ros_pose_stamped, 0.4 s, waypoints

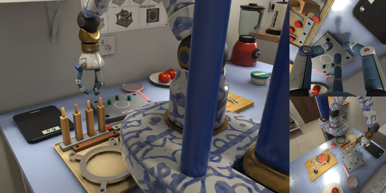R 507 37 136, 0 1 -100, 100 8 0, 26, tips 0 -21 146, 18 10 146, -18 11 147. Base. Camera -299 485 526, 69 -60 -42, -65 -76 1
pose: {position: {x: 0.5066, y: 0.0375, z: 0.1364}, orientation: {x: -0.679, y: -0.734, z: -0.004, w: 0.002}}
gripper: {position: 0.0258}
thumb: {thumb_x: 0.0000, thumb_y: -0.0212, thumb_z: 0.1461}
index: {index_x: 0.0179, index_y: 0.0105, index_z: 0.1464}
middle: {middle_x: -0.0178, middle_y: 0.0106, middle_z: 0.1465}
base: {forward: 0.0000, left: 0.0000, turn_left: 0.000}

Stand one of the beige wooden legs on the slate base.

pose: {position: {x: 0.4293, y: 0.1680, z: 0.1852}, orientation: {x: -0.555, y: -0.832, z: -0.001, w: 0.003}}
gripper: {position: 0.0256}
thumb: {thumb_x: 0.0000, thumb_y: -0.0211, thumb_z: 0.1461}
index: {index_x: 0.0182, index_y: 0.0099, index_z: 0.1463}
middle: {middle_x: -0.0181, middle_y: 0.0109, middle_z: 0.1467}
base: {forward: -0.0002, left: -0.0001, turn_left: 0.000}
